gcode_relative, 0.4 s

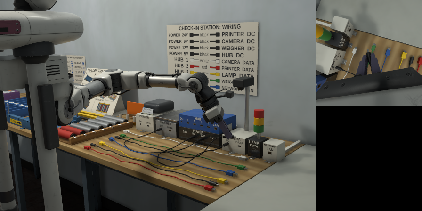R 749 -326 126, 26 -43 -87, -86 -51 -1, 11. Base. Camera -360 -1030 523, 71 67 -21, 68 -73 -4

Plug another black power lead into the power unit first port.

G91 G1 X12.5 Y27.0 Z17.8 A-0.3 B0.0 C16.2 S0.2
